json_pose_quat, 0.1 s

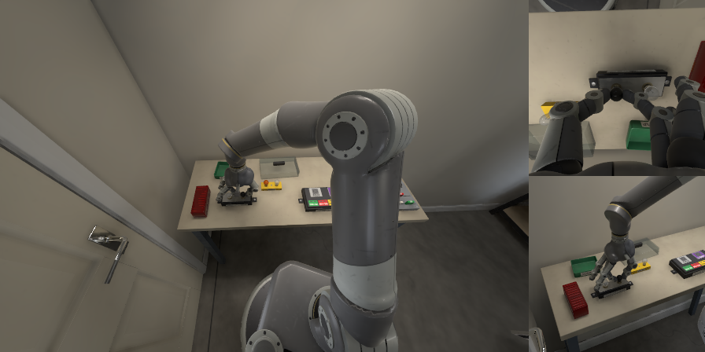R 380 409 64, 0 1 -100, -29 96 1, 17, tips 0 -22 174, 30 102 173, 0 18 177, -30 104 172. Base. Camera 12 182 729, 58 20 -79, 32 -95 0
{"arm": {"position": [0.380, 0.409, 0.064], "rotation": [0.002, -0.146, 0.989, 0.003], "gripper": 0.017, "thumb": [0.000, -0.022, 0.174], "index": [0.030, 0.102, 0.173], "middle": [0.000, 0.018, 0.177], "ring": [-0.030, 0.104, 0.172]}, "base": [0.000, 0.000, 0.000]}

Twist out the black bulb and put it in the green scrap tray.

{"arm": {"position": [0.380, 0.407, 0.065], "rotation": [-0.001, -0.370, 0.929, 0.000], "gripper": 0.002, "thumb": [0.000, -0.005, 0.167], "index": [0.030, 0.098, 0.175], "middle": [0.000, -0.015, 0.161], "ring": [-0.030, 0.100, 0.174]}}
